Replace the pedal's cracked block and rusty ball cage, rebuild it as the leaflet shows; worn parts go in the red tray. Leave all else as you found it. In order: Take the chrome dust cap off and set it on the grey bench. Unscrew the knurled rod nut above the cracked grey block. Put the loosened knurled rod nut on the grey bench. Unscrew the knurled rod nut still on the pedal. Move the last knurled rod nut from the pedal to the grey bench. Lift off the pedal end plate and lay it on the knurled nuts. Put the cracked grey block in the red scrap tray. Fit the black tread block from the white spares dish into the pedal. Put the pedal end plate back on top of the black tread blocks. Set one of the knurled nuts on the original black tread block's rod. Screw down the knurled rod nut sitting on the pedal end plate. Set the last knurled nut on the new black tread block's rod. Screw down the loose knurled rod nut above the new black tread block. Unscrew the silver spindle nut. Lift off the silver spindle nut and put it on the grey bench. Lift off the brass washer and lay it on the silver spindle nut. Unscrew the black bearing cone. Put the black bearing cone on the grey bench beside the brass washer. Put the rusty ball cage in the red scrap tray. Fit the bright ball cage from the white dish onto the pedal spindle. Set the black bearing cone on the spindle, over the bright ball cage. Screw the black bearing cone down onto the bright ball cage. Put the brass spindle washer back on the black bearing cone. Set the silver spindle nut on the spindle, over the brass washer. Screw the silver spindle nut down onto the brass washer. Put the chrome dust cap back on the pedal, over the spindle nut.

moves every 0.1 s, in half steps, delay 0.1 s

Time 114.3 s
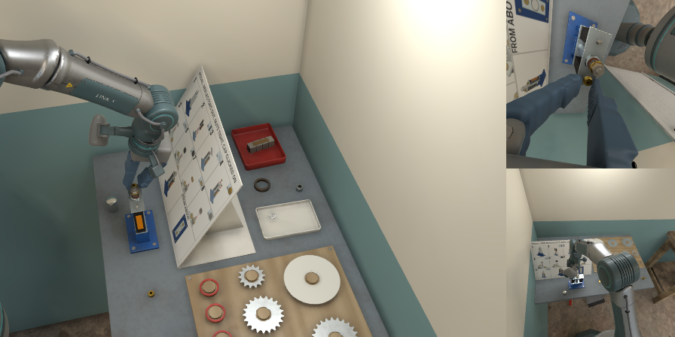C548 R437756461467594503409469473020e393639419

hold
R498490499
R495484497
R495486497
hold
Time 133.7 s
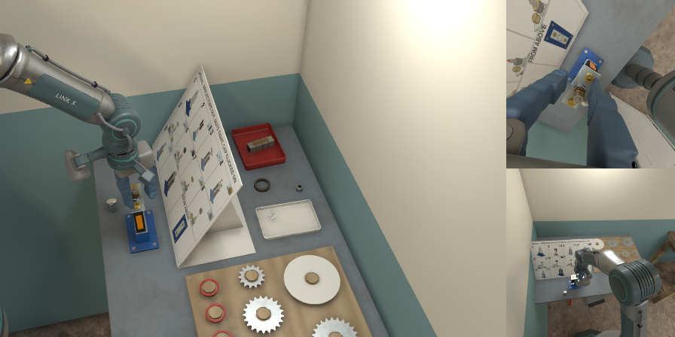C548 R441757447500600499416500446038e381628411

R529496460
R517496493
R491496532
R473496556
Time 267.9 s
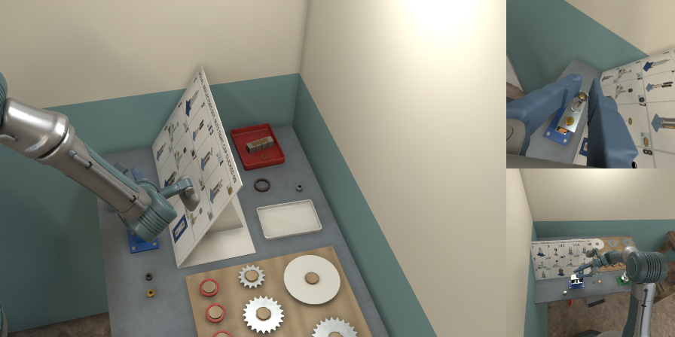C548 R441744458469548582589485543016e402640394

R501504496
hold
hold
hold
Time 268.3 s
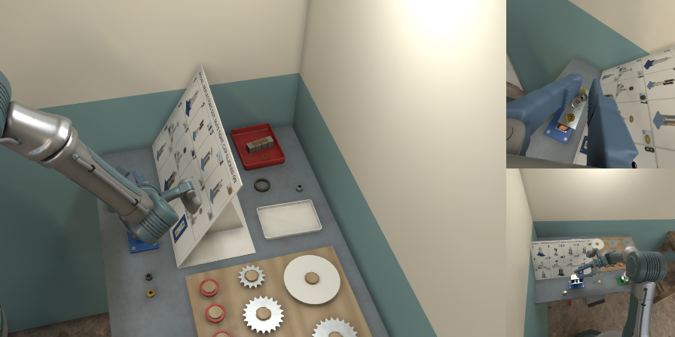C548 R442745457469548582589485543016e403641394

R497498497
R497500497
hold
R496502499
R496504499
R498504499
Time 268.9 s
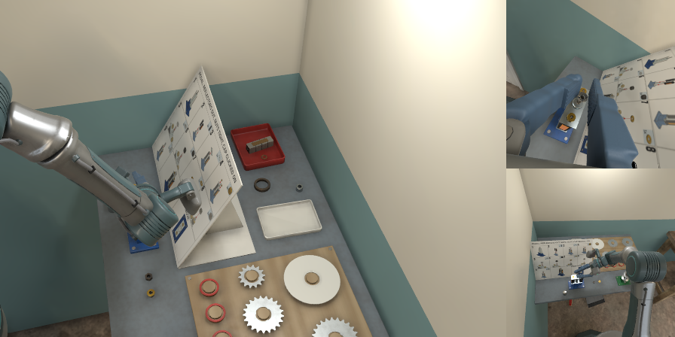C548 R442746457469548582589485543016e403641394

R498504499
R498506499
R498508499
R498510499
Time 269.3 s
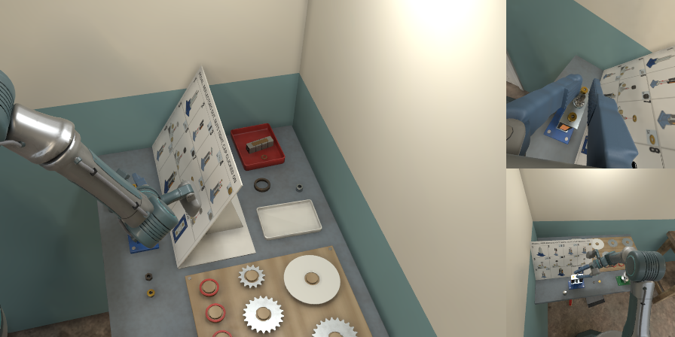C548 R442748457469548582589485543015e405642394

R498512499
R498514499
R498512499
R498508499500500500506
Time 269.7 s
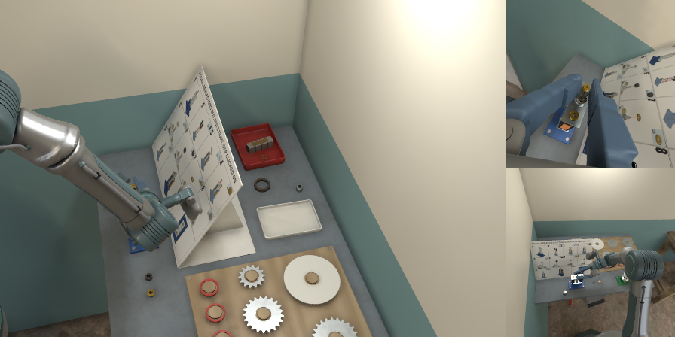C548 R442751457469548582589485543015e406644395

R498504499
hold
hold
R499496498
R499488498
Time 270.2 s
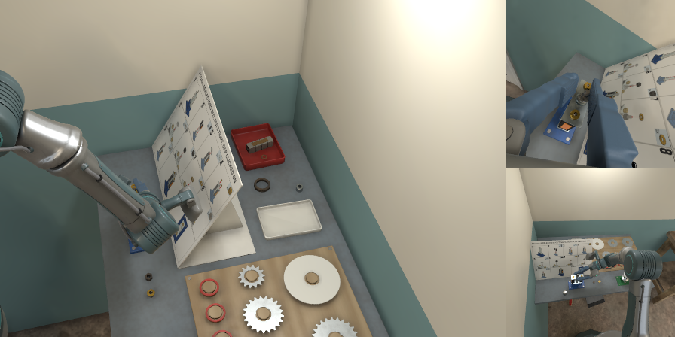C548 R442752457469548582589485543021e407644395

R499482498
hold
R498494499
hold
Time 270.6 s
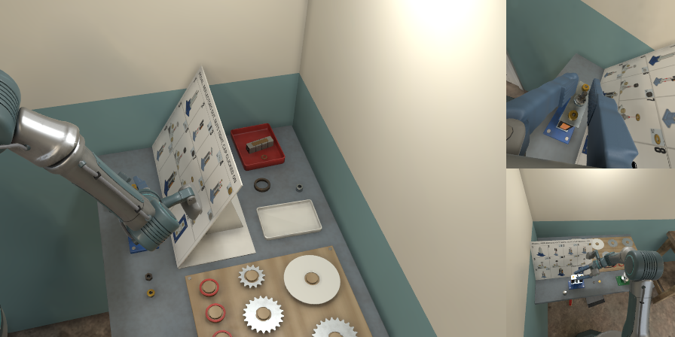C548 R442750457469548582589485543021e406643395

hold
R498486501
R500474500
R499466498
R497464497499498498500
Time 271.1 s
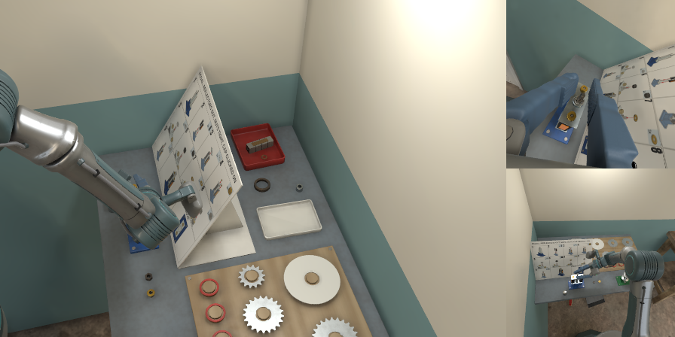C548 R442748457469548582589485543021e405642395

R497464490494484495500
R497466482489468491500
R498478473485450486500
R496492468483436480500
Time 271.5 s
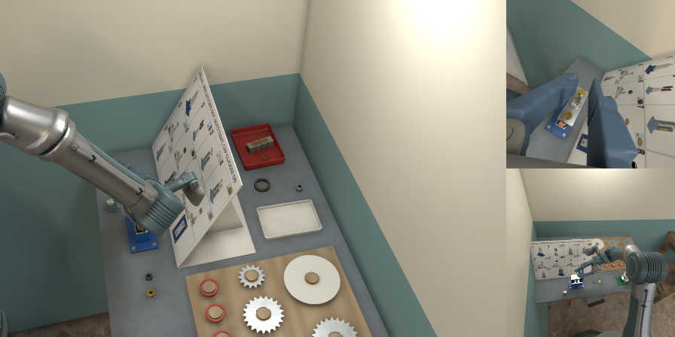C548 R442740455460554574581484556021e402640396

R497502463483430478500
R497506463486430475500
R499512463489430472500
R501514462493428471500
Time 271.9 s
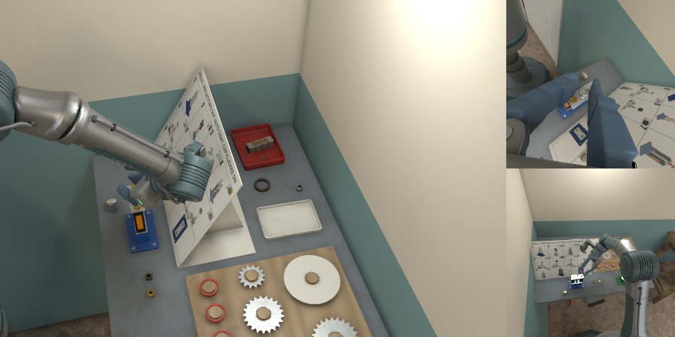C548 R442741448441569543542481589021e404643402

R503516461497428470500
R503520463501430470500
R503522463505430469500
R504522465508430470500
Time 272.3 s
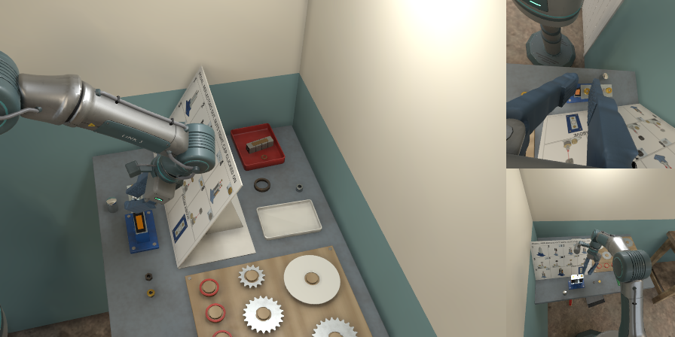C548 R443745441443580516497479598021e403643406

R506524467513430473500
R506526467515430474500
R506530467520432477500
R507532469523432478500
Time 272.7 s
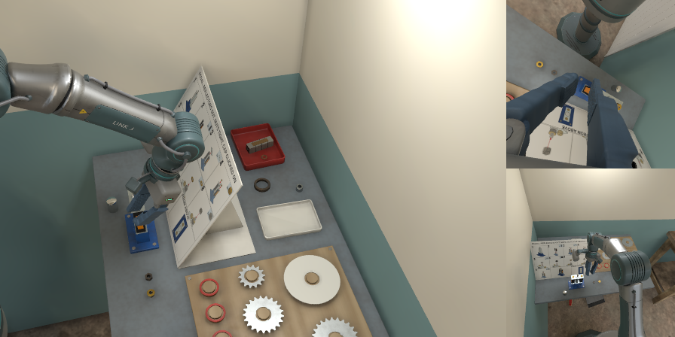C548 R445751435456590498447476581021e399640408

R505538469524432482500
R506540471525430486500
R504546472528430489500
R504552474529432493500
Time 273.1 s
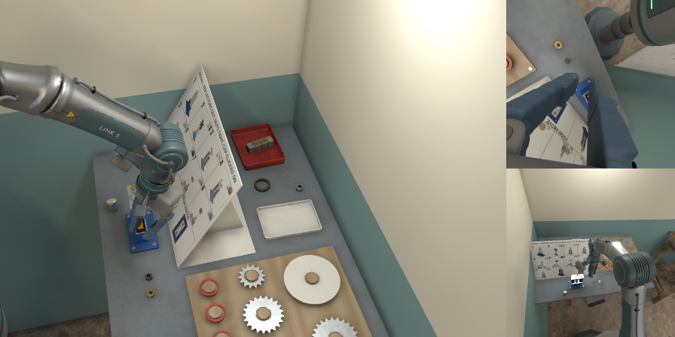C548 R446759429470595496413474542021e397637406

R502562474529434497500
R503570476527438500500
R498576480522450504500
R497574484516464504500
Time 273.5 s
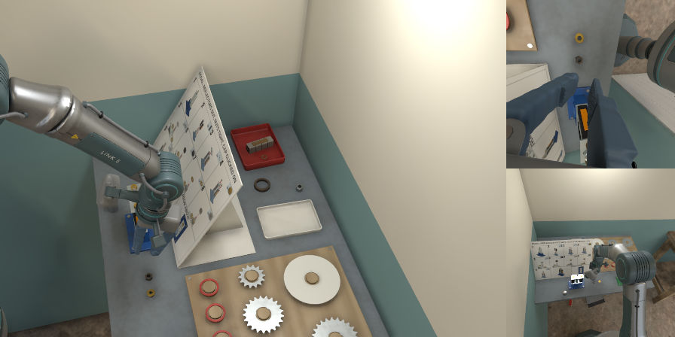C548 R448771424473596502404473492021e402642404

R497564490509478501500
R498548494504490499500
R497526497
hold
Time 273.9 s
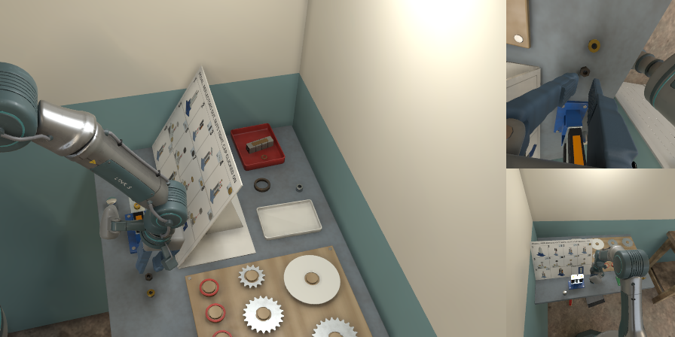C548 R448785422470595504408472472021e410650404

R498498499500500500500
hold
hold
R499502496
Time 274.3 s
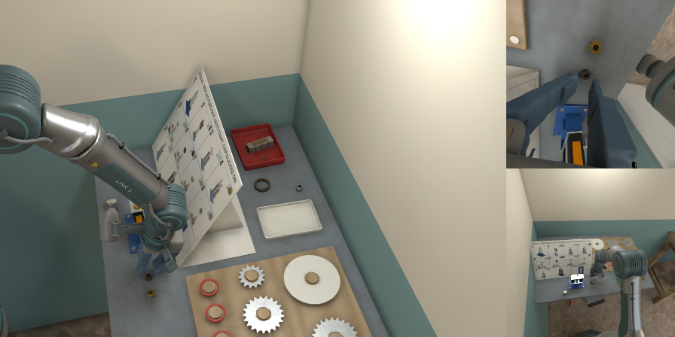C548 R448787422470595504408472472021e410650404

R498508494
R498512494
R501512496
R501512498
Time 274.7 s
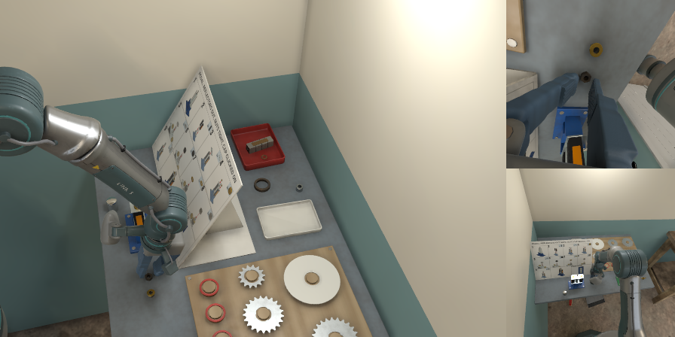C548 R448789421470595504408472472021e412652404

R501510498
hold
hold
R498502499500500500492
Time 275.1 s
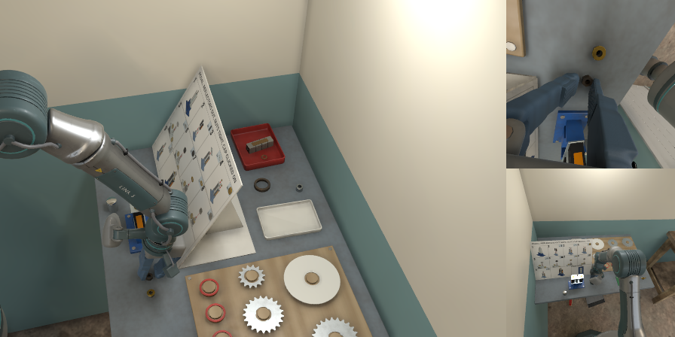C548 R448790421470595504408473472021e412653404

hold
hold
hold
hold
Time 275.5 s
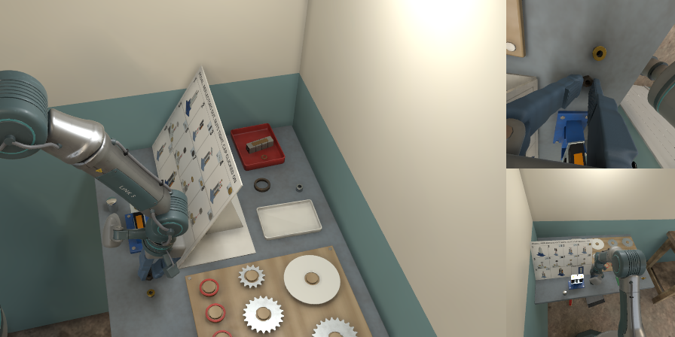C548 R449790421470595504408472472014e412653404

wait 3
R498498499
R498494499
R498490499
R498486499
R498482499
R498480499
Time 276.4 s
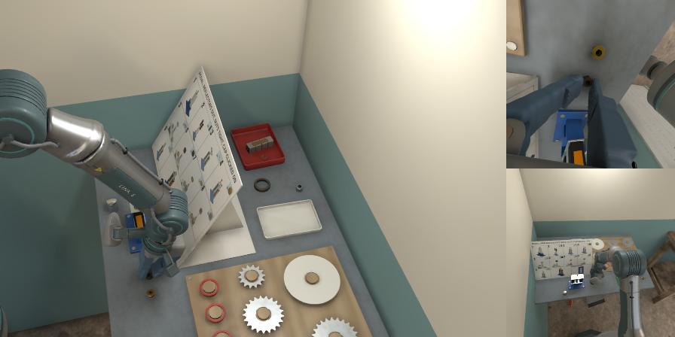C548 R448789421470595504408472472014e411652404

hold
R498492499
hold
hold
R498470499
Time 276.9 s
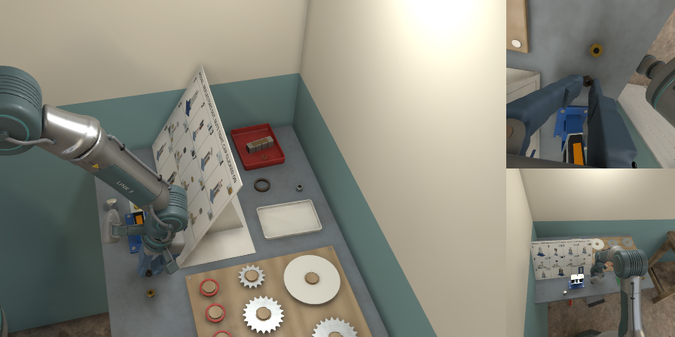C548 R448787421470595504408473472014e411651403

R497438503
R495412512
R489404520
R489402531
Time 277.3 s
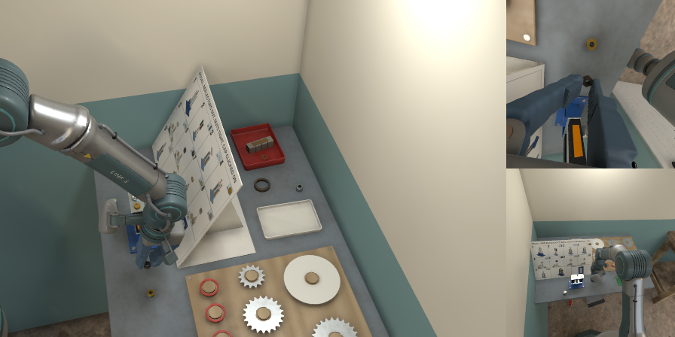C548 R448777422471596504408473472014e405645403

R486406542
R483414553
R481420562
R478432570
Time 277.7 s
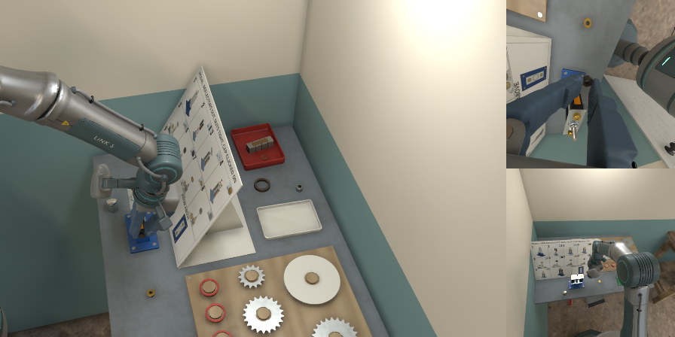C548 R445756432471596504408473472014e393634405

R477442574
R478458572
R480472565
R484492549
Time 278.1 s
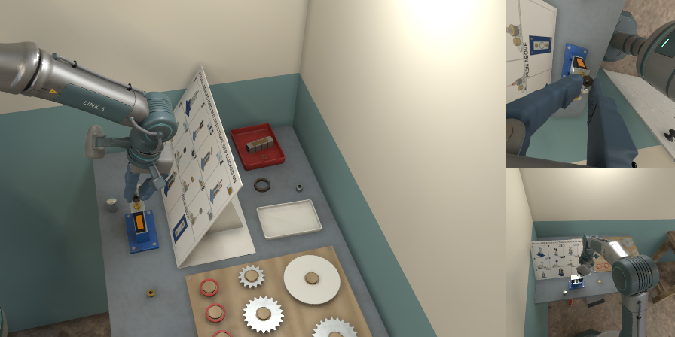C548 R441746447471596504408473472014e388632411

R486504536
R491514517
R495514506
R498508499
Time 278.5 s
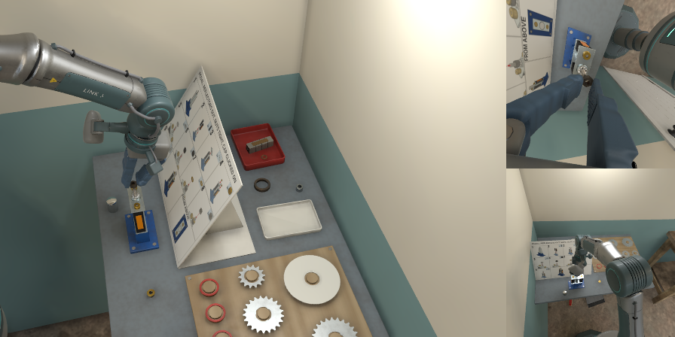C548 R439747454470595504408472472014e389634413

hold
hold
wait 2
R497500497
R497502497
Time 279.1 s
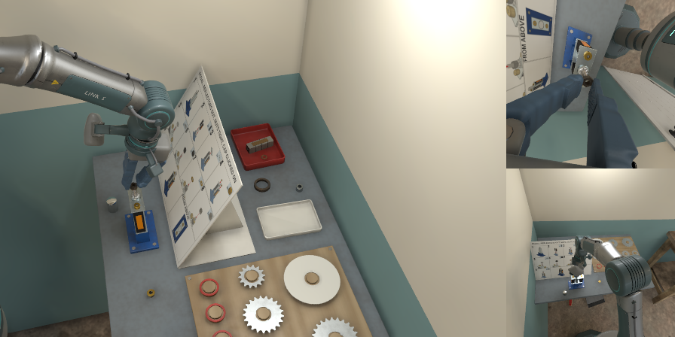C548 R439748454470595504408472472014e389634413

R498504499
R499504498
R498508499
R497512497
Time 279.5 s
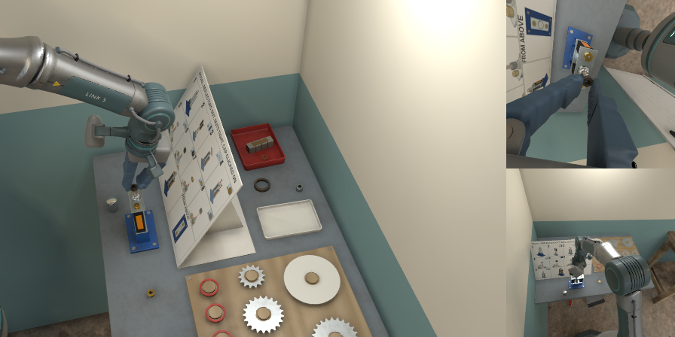C548 R439750454470595504408472472014e389634414

R498514499
R498514499
R498508499
R498502499500500500507
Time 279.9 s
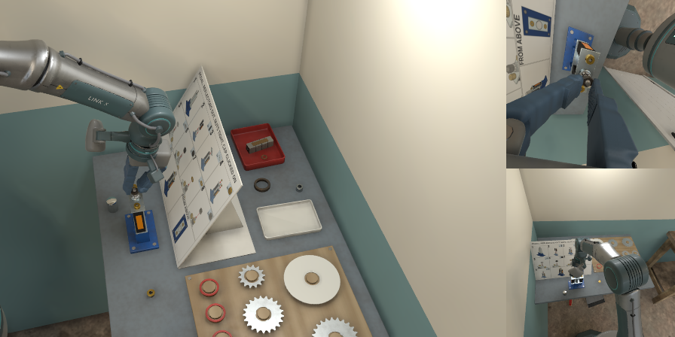C548 R439753454470595504408472472014e390635414

hold
hold
hold
R497496497
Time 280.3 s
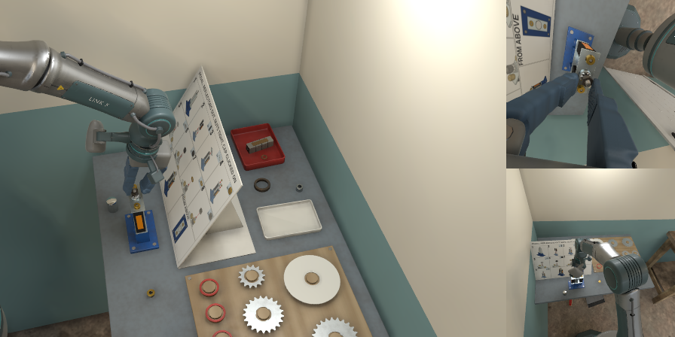C548 R439753454470595504408472472021e391636414

R497490497
R495484497
R495486497
hold
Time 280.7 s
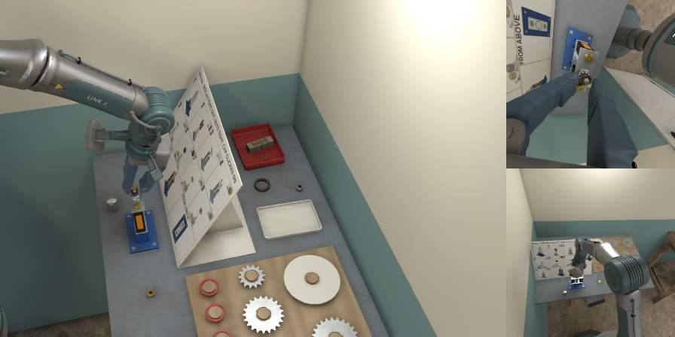C548 R438751454470595504408472472021e390635414

R498496499
hold
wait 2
R501498489498486492513
R504500478494472487500
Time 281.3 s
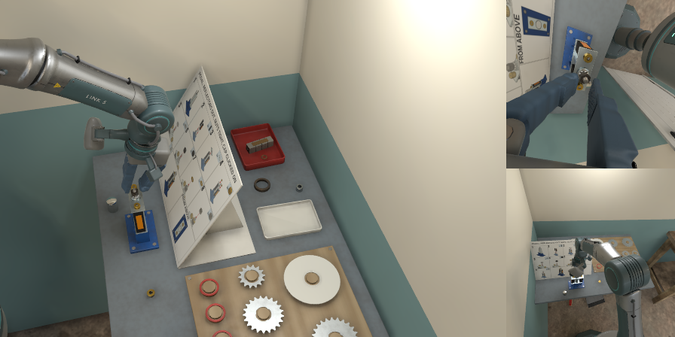C548 R438751454470595504408472472021e390635414

R502498474491462484500
R504500474493462483500
R504508480493470485500
R507516488496480489500
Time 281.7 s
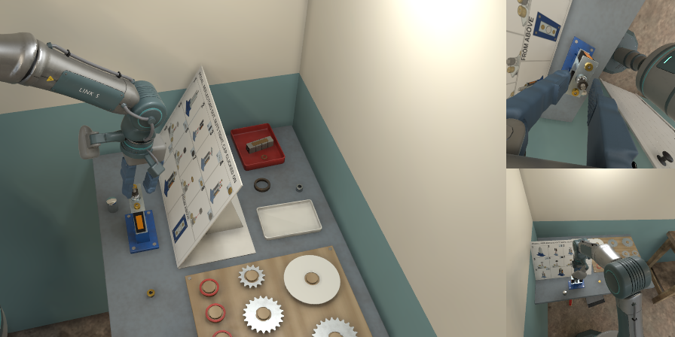C548 R440751449480598494414480453034e386632414

R513512496498488494500
R516504505499496498500
R494500533
R471498561
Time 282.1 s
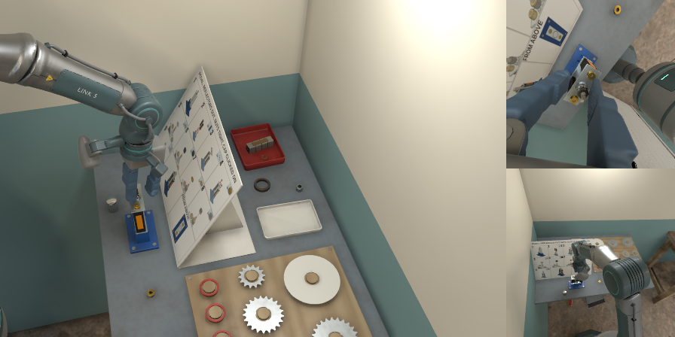C548 R441754448485598490419482445034e387634416

R467498550
R484498515
R512498463
R533496438
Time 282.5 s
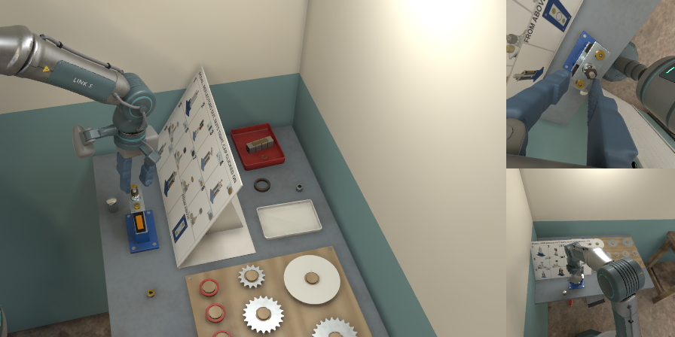C548 R437754455486598490418482445034e385633418

R534496454
R517498493
R485496540
R464496567
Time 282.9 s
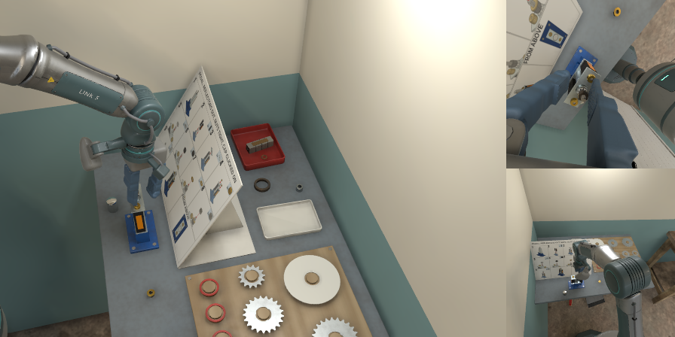C548 R442754447485598491418482445034e387633415

R467496556
R483498514
R512498465
R531496438
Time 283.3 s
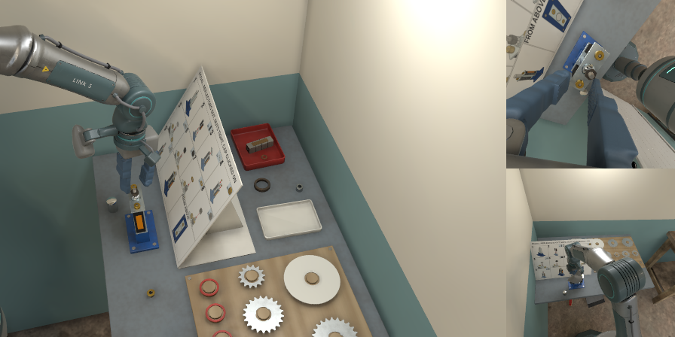C548 R437754455486598490418482445034e385633418

R535496456
R517498495
R486498542
R465498569
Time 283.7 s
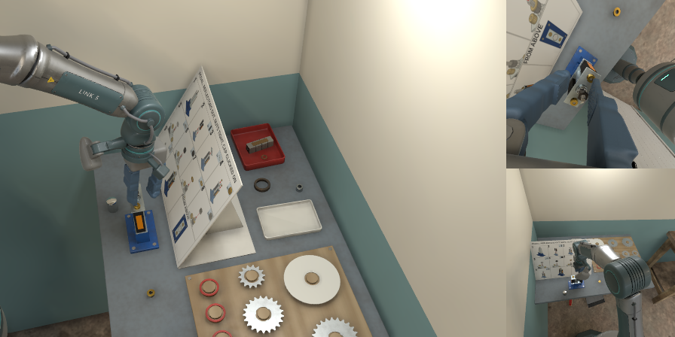C548 R442754447485598490418482445034e387634416

R467498556
R483498514
R510498465
R531496438
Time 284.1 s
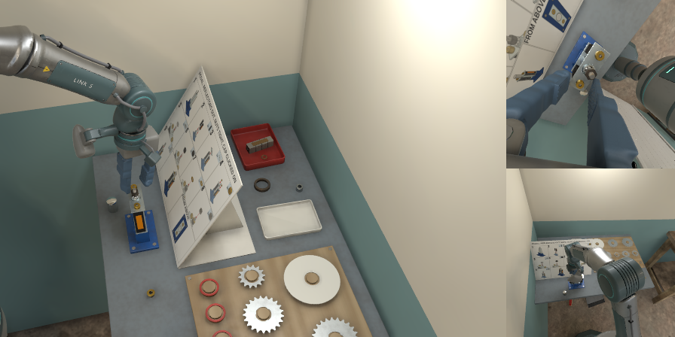C548 R437754455486598490418482445034e385633418

R533494456
R517496495
R486498542
R465498569
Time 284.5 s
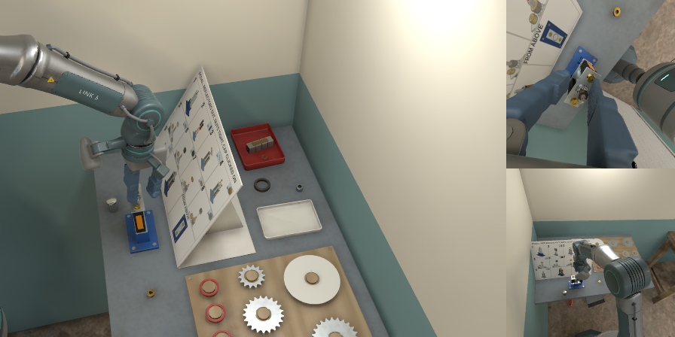C548 R442754448485598490418482445034e387634416

R467498556
R484498515
R510498464
R531494438
